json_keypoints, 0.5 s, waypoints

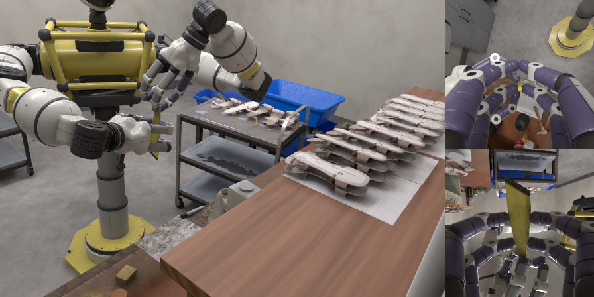R 681 159 416, -71 63 -30, -66 -75 0, 34, tips 29 -30 210, 29 30 210, -29 28 211, -29 -22 210. L 643 157 515, -11 -51 -85, -69 65 -31, 0, tips 29 9 234, 29 -13 234, -29 -14 235, -29 16 235. Camera 1826 -16 952, -83 31 -46, 31 95 7
{"right": {"points": [767.2, 83.3, 452.0, 699.5, 179.4, 415.7, 663.4, 138.6, 415.6], "thumb": [29.5, -30.0, 209.9], "index": [29.5, 30.1, 210.0], "middle": [-29.5, 27.8, 210.5], "ring": [-29.5, -22.0, 210.2]}, "left": {"points": [656.0, 218.7, 616.8, 636.1, 163.5, 511.6, 650.0, 150.5, 517.7], "thumb": [29.5, 9.1, 234.4], "index": [29.5, -13.3, 234.4], "middle": [-29.5, -14.4, 234.6], "ring": [-29.5, 16.5, 234.7]}}

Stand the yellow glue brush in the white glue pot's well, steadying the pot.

{"right": {"points": [776.8, 74.5, 456.5, 724.5, 187.5, 419.3, 658.4, 112.9, 419.2], "thumb": [29.5, -59.4, 233.2], "index": [29.5, 56.2, 231.1], "middle": [-29.5, 53.2, 230.9], "ring": [-29.5, -61.2, 234.5]}, "left": {"points": [656.2, 218.3, 616.8, 636.2, 163.2, 511.6, 650.1, 150.1, 517.7], "thumb": [29.5, 6.9, 233.5], "index": [29.5, -11.2, 232.6], "middle": [-29.5, -10.3, 233.2], "ring": [-29.5, 12.0, 233.0]}}
